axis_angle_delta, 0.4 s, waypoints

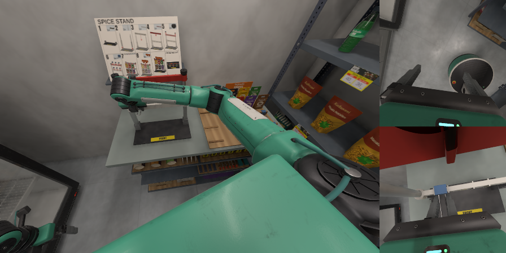R 699 -14 1044, 47 -14 -87, -29 -96 0, 19. L 343 439 823, 0 0 -100, 0 -100 0, 110. Base. Head -26 49. Camera 126 -31 1487, 59 -29 -75, -43 -90 0

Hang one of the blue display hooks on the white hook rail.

right position: -0.1 0.1 -0.9; gripper: 0.0
left position: 0.0 0.0 0.0
head: 0.1 0.1
